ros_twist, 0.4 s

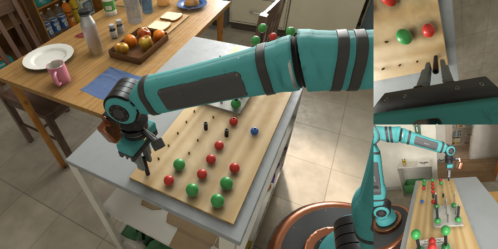R 671 139 67, 0 0 -100, 0 100 0, 23. Camera 288 502 689, 39 -61 -69, -88 -47 -7

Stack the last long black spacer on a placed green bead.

twist: {linear: {x: 0.000, y: 0.000, z: 0.000}, angular: {x: 0.00, y: 0.00, z: 0.00}}
gripper: {position: 0.000}
